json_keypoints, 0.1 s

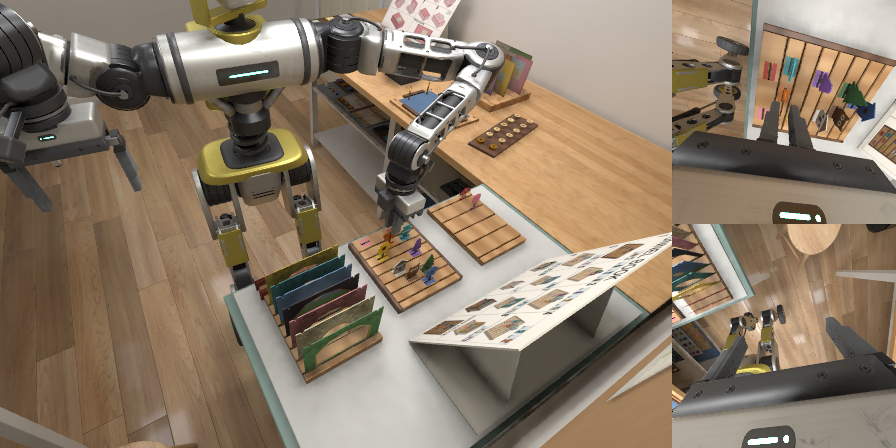R 298 -286 340, 0 0 -100, 0 -100 0, 110. L 333 236 93, 0 0 -100, 99 13 0, 14. Base. Camera 795 -110 700, -62 27 -73, 38 92 2
{"right": {"points": [298.1, -285.9, 459.7, 298.2, -220.8, 339.8, 298.1, -350.8, 339.6]}, "left": {"points": [333.5, 235.8, 213.0, 350.1, 238.0, 92.9, 316.5, 233.7, 93.0]}, "base": [0.0, 0.0, 0.000]}

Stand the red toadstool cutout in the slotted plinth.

{"right": {"points": [298.0, -285.8, 459.7, 298.2, -220.7, 339.8, 298.1, -350.7, 339.6]}, "left": {"points": [325.4, 264.2, 230.0, 341.8, 266.5, 109.9, 308.2, 262.2, 110.0]}, "base": [-0.2, 0.0, 0.000]}
